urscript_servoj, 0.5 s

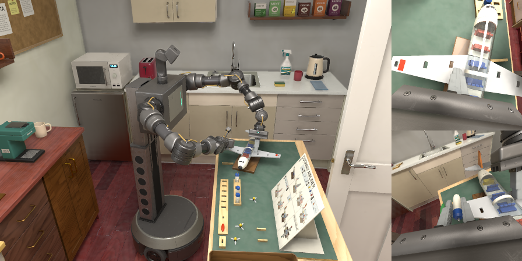R joints 80 41 -103 113 -11 10 -109, 469 -13 155, 1 93 -37, 100 -3 -3, 21. L joints 100 7 -126 68 -32 33 75, 636 14 103, -1 -46 -89, -100 3 0, 0. Torso joints 748. Base. Camera 849 -1615 1080, -31 83 -46, 94 33 -2
servoj([1.3882, 0.7074, -1.7937, 1.9789, -0.1928, 0.1725, -1.8959]) # right
rq_move(207) # right
servoj([1.7469, 0.1221, -2.1971, 1.1783, -0.5579, 0.5695, 1.3047]) # left
rq_move(255) # left
set_torso([0.748])
set_base([0.000, 0.000, 0.0000])

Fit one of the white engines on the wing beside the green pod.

servoj([1.2762, 0.6622, -1.7947, 1.8961, -0.0993, 0.1885, -2.0127]) # right
rq_move(233) # right
servoj([1.7264, 0.1096, -2.2095, 1.1576, -0.5605, 0.5771, 1.2996]) # left
set_torso([0.747])
set_base([0.000, 0.000, 0.0005])
